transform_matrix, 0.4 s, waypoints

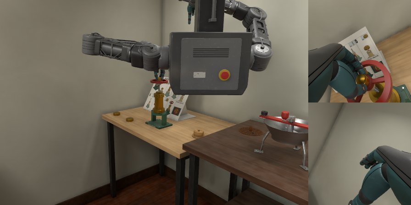R 517 14 694, 52 1 -85, 84 -19 51, 96, tips 15 -12 123, 21 106 124, 4 106 125, -13 107 122. L 455 211 322, 1 0 -100, -76 65 -1, 17, tips 14 -30 124, 24 -63 125, 6 -61 125, -10 -43 56. Base. Camera -1128 221 564, 97 1 -25, 1 -100 0
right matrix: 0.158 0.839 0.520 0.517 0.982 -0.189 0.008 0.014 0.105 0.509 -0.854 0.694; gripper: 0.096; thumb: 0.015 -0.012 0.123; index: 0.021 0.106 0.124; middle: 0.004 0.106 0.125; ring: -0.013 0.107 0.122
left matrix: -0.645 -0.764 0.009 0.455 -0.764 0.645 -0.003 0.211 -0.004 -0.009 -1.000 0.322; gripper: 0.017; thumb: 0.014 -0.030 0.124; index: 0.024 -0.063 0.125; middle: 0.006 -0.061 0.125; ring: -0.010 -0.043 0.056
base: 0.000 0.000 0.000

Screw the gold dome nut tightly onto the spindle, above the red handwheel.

right matrix: 0.158 0.840 0.520 0.517 0.982 -0.189 0.008 0.014 0.105 0.509 -0.854 0.694
left matrix: -0.643 -0.766 0.005 0.454 -0.766 0.643 -0.002 0.211 -0.002 -0.005 -1.000 0.322; gripper: 0.032; thumb: 0.014 -0.021 0.124; index: 0.024 -0.073 0.125; middle: 0.006 -0.072 0.125; ring: -0.010 -0.042 0.060
